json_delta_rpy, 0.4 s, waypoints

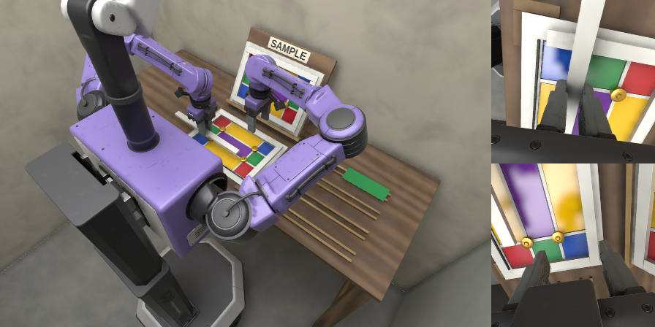R 446 -11 127, 1 1 -100, 100 3 1, 64. L 337 145 71, 0 1 -100, 100 2 0, 19. Base. Camera -132 -449 819, 47 40 -79, 65 -76 0

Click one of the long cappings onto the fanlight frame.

{"right": {"position": {"x": -23.5, "y": -124.8, "z": 5.2}, "rotation": {"roll": -0.2, "pitch": 0.6, "yaw": 0.0}, "grip": 0.83}, "left": {"position": {"x": -51.8, "y": -87.8, "z": -16.5}, "rotation": {"roll": -0.5, "pitch": 0.3, "yaw": -0.1}, "grip": 0.00}}
